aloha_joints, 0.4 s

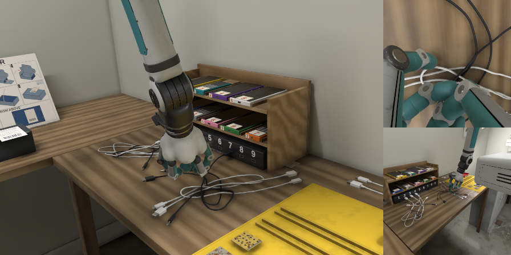R joints 19 51 115 -102 -22 135, 534 -69 48, 25 30 -92, 66 -75 -6, 32, tips 0 -33 146, -21 7 90, 15 21 147, 12 2 116, 10 -9 115. Torso joints 808. Base. Camera 159 -779 459, 45 82 -34, 86 -50 -7
[0.337, 0.894, 2.009, -1.789, -0.381, 2.351, 0.20, 0.000, -0.033, 0.146, -0.021, 0.007, 0.090, 0.015, 0.021, 0.147, 0.012, 0.002, 0.116, 0.010, -0.009, 0.115, 0.808, 0.000, 0.000, 0.000]

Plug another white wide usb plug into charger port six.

[0.425, 0.878, 2.027, -2.132, -0.412, 2.322, 0.21, 0.000, -0.033, 0.146, -0.020, 0.007, 0.093, 0.016, 0.021, 0.147, 0.010, -0.013, 0.100, 0.016, 0.005, 0.100, 0.808, 0.000, 0.000, 0.000]
